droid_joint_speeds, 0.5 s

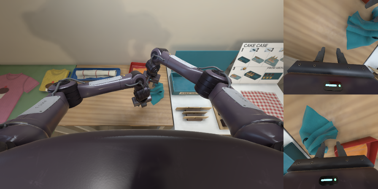R joints 61 9 -76 49 -72 -29 -41, 566 -67 73, 7 1 -100, 32 95 3, 37. L joints 54 15 -85 85 -76 -42 173, 412 -6 72, 14 0 -99, 33 -94 4, 38. Torso joints 863. Base. Head 0 62. Camera 122 -9 755, 47 0 -88, 0 -100 -1

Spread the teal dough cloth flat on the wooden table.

[0.00, 0.02, 0.00, 0.02, 0.00, 0.01, -0.01, 0.66, 0.00, -0.03, 0.00, -0.02, -0.01, 0.00, 0.01, 0.65, 0.000, 0.001, 0.004, 0.000, 0.00, 0.00]
